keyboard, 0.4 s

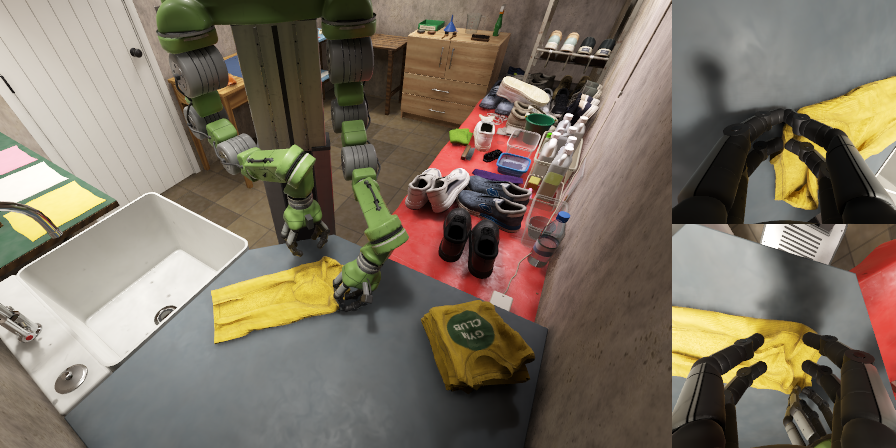R -109 648 601, -1 100 0, 88 1 47, 42, tips 19 -29 147, 18 29 147, -18 29 147, -18 -29 147. L -9 733 471, -38 92 -6, -92 -38 -1, 0, tips 18 4 147, 18 -5 148, -18 -8 145, -18 8 145. Base. Camera 1621, -3 69 72, 100 5 0

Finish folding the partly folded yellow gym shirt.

R> d38 f14 w15 e5 x1 L> a1 r8 s1 k1 e5 j10
